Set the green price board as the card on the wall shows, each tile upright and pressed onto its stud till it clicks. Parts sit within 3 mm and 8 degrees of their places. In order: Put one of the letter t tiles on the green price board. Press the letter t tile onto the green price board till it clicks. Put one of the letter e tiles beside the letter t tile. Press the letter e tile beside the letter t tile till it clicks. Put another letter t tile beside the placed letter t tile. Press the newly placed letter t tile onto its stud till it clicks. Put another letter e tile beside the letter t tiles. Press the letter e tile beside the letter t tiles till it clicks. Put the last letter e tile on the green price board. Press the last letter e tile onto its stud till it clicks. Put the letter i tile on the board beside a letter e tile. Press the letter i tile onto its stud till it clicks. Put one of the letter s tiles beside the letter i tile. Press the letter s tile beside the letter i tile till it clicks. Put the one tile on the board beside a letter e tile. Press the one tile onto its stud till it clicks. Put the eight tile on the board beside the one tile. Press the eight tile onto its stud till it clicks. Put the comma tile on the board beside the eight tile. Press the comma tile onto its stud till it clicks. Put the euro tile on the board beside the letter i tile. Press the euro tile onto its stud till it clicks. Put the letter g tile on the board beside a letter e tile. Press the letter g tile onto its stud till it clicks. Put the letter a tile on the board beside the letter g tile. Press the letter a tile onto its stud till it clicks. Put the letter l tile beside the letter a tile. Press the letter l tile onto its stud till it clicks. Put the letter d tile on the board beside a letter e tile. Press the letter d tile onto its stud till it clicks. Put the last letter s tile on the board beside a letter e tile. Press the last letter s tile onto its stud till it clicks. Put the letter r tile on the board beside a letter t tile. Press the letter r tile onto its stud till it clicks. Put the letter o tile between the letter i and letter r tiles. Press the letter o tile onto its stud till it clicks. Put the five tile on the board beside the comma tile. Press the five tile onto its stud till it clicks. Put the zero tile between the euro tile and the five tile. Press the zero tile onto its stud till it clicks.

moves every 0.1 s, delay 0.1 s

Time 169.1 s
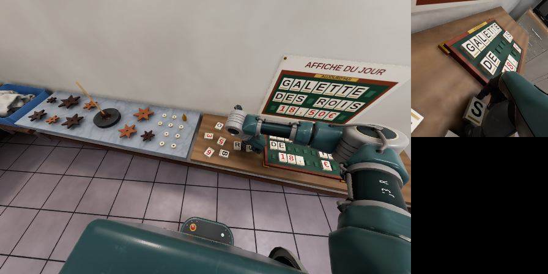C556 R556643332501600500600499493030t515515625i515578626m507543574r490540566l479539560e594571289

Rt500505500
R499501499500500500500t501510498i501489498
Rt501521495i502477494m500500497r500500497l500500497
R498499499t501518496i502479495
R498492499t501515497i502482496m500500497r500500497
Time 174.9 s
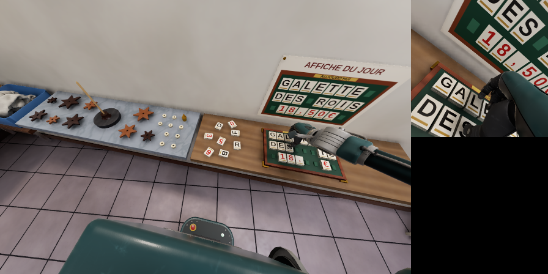C556 R600633339503599513522487597033t519514626i515579625m507544574r490540566l478539560e624556238

R458495497499498500500t497500499
R447496497497498500500t496500499e495498525
R442498498496497501500e492498532
R442499498496497501500e490499534
R441500497496497500500
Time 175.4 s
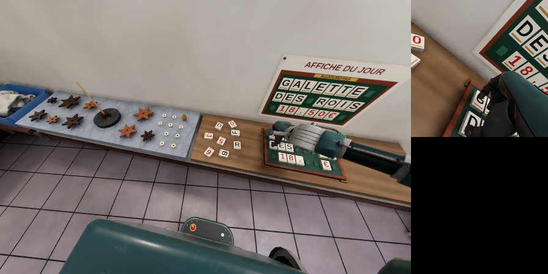C556 R573631338501600508517492598032t515514624i515579625m507544574r490540566l478539560e621556252

R441501497496497500500
R441505497496497501500
R444510497496497501500e476508541
R455515498497498500500e478510534
R469517498498498500500e483510523
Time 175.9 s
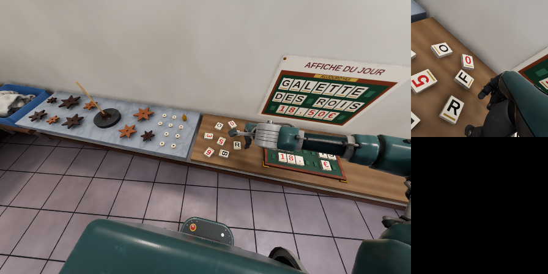C556 R544636337500600501512499599032t515514624i515579625m507544574r490540566l478539560e610560274

R484511498
hold
hold
hold
hold
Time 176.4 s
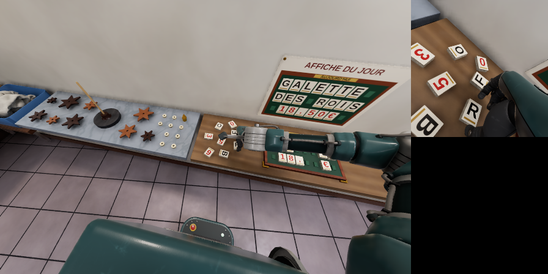C556 R540639337500600500511500599032t515514624i515579625m507544574r490540566l478539560e607562277

hold
hold
R499500500
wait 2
R499499499
hold
R499502499
R500507499
R500510499
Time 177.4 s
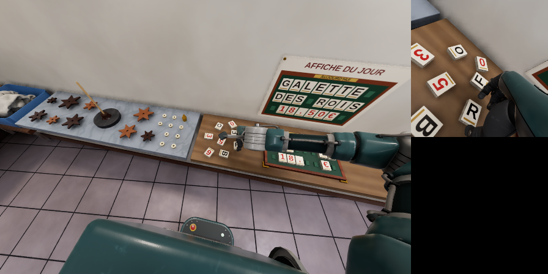C556 R540640337500600500511500599032t515514624i515579625m507544574r490540566l478539560e607563277

R499510499
R499507499t500505500i500495500
hold
Rt500505500i500495500
Rt500504499i501495499
